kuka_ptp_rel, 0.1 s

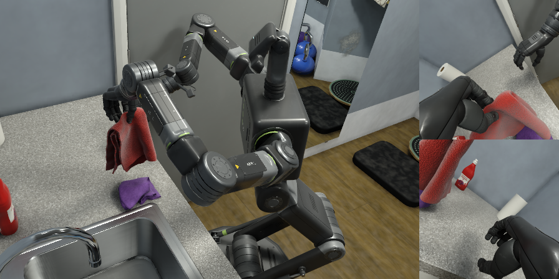R joints 114 55 -103 139 42 -60 79, 439 -103 1019, 34 15 -93, 85 36 37, 38, tips 15 20 124, 21 73 125, 4 73 125, -13 74 122, -27 76 109. L joints 126 43 -87 95 113 -74 6, 467 111 1181, 0 0 -100, -62 79 0, 3, tips 17 -33 124, 22 -52 126, 4 -51 127, -13 -47 122, -28 -49 110. Torso joints 250. Base. Camera 344 1088 1920, -10 -77 -64, -99 5 9

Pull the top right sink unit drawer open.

R: PTP_REL {A1 -0.08, A2 0.02, A3 -0.06, A4 -0.22, A5 0.01, A6 0.21, A7 -0.13}
R: GRIP(37.7)
L: PTP_REL {A1 -0.10, A2 -0.17, A3 -0.05, A4 -0.27, A5 -0.02, A6 0.01, A7 -0.13}
L: GRIP(0.0)
SET_base({forward -12.4, left -6.5, turn_left -2.71})
